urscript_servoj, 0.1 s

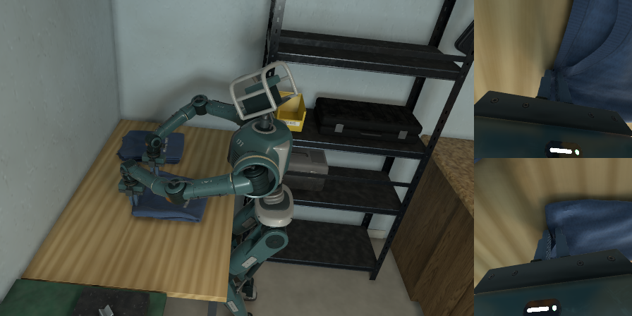R joints 90 28 -116 75 98 -66 -40, 529 -176 819, -3 0 -100, -100 8 3, 11. L joints 71 4 -78 45 73 -83 -55, 577 44 816, -4 -6 -100, -100 7 3, 10. Torso joints 386. Base. Camera 151 1404 2025, -2 -83 -55, -99 -4 9
servoj([1.5644, 0.4893, -2.0169, 1.3168, 1.7092, -1.1561, -0.6948]) # right
rq_move(230) # right
servoj([1.2361, 0.0718, -1.3596, 0.7768, 1.2814, -1.4491, -0.9603]) # left
rq_move(233) # left
set_torso([0.386])
set_base([0.000, 0.000, 0.0000])

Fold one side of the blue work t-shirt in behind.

servoj([1.5593, 0.4865, -2.0212, 1.3155, 1.7071, -1.1558, -0.6923]) # right
servoj([1.2321, 0.0727, -1.3610, 0.7758, 1.2802, -1.4462, -0.9616]) # left
